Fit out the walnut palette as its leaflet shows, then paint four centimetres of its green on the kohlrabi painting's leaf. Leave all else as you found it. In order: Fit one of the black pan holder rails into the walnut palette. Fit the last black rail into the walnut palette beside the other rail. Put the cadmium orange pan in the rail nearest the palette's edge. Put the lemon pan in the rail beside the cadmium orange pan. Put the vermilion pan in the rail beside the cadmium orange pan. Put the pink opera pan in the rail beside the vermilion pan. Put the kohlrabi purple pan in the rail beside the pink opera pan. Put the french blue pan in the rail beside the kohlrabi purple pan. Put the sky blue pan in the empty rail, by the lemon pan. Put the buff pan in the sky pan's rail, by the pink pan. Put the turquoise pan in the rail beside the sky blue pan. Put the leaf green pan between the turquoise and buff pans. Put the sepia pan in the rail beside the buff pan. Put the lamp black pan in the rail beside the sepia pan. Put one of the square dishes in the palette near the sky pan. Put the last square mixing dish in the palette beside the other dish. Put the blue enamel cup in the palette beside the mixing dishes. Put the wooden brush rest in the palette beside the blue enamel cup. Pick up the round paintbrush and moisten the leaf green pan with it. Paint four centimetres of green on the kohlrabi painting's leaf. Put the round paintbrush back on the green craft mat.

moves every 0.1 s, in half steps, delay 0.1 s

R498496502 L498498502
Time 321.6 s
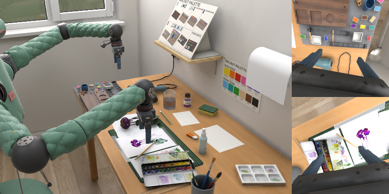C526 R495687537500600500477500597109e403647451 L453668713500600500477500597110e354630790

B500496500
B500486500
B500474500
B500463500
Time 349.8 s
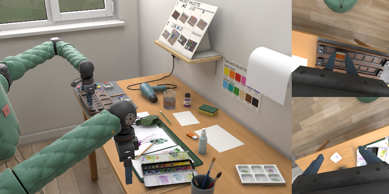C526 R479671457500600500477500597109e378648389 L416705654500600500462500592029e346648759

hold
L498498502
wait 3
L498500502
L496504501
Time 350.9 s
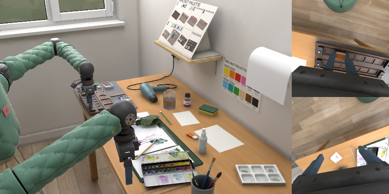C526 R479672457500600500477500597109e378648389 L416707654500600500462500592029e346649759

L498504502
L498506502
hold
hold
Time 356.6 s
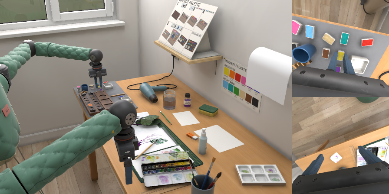C526 R479672457500600500477500597109e378649389 L418712732500600500594500534018e297653768

L500464502
L497446490e512486500
L498436473e518484499
L500450447e531486498
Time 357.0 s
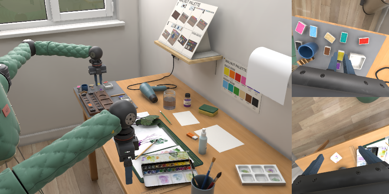C526 R479671457500600500477500597109e378648389 L418706731500600500594500534018e297652768

L499478421498498502500
L500492403
L499498399500498500500
L499498397
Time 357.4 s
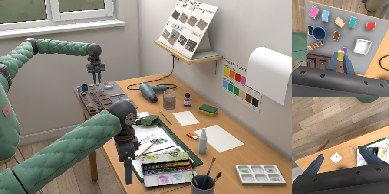C526 R479672457500600500477500597109e378649389 L418700715500600500594500535018e303650768

L499496399
L499498399498498500500e572492490
L501500399e576490489
L500498401e579496487
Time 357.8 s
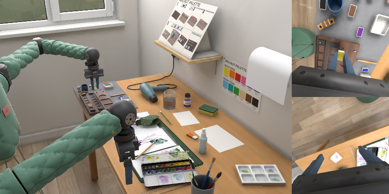C526 R479672457500600500477500597109e378649389 L418700692500600500593500536018e316649767

L498498401e583498484
L498496403498498500500e586492478
L499498399
L500500401
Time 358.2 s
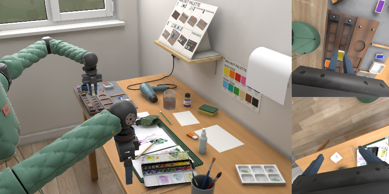C526 R479671457500600500477500597109e378648389 L419699670500600500593500537018e333647763

L500496403
L498508419500498500500
L498524447e558504476
L498528475
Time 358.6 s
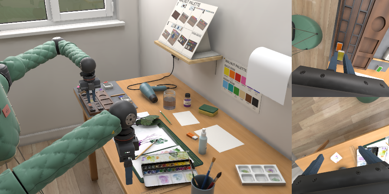C526 R479672457500600500477500597109e378649389 L419700650500600500592500538018e352647757

L497516493
L496508501
L498502502
hold
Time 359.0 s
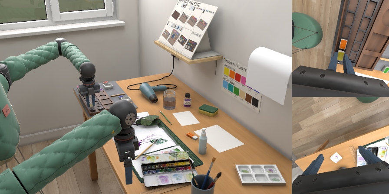C526 R479672457500600500477500597109e378649389 L419705646500600500592500538018e355648755

hold
hold
L498498502
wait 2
L500502500
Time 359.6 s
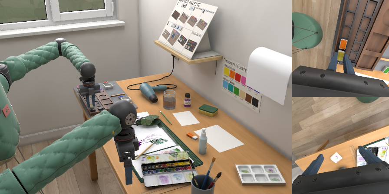C526 R479672457500600500477500597109e378649389 L419705646500600500592500538018e355648755

L500504500
L498504502
L498504502
L498506500
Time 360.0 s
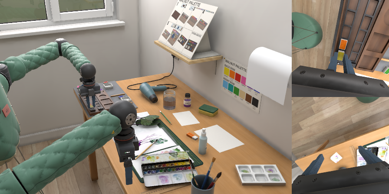C526 R479672457500600500477500597109e378649389 L419706646500600500592500538018e355648755

L498506500
L498504502
L498504502
hold
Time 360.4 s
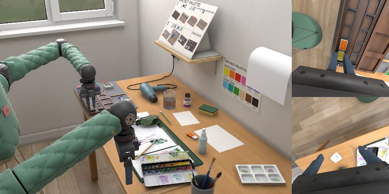C526 R479672457500600500477500597109e378649389 L419708646500600500592500538018e356649755

hold
L498502502498500500510
L498502502498500500509
hold
hold
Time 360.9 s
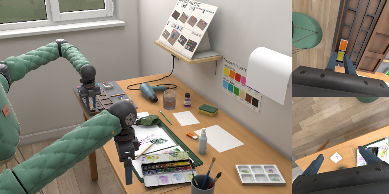C526 R479672457500600500477500597109e378649389 L419708646500600500592500538028e355649755

L500486502500502500500
L499464506500506500500
L500458526500514498500
L501472563500526498500
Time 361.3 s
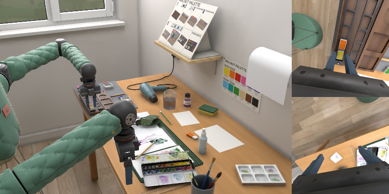C526 R479672457500600500477500597109e378649389 L419705647500600500593500536027e355648755

L503486589500532500500e429500528
L505494602500534500500e426504525
L507498604500534500500e426506524
L507498602500534500500e433506518
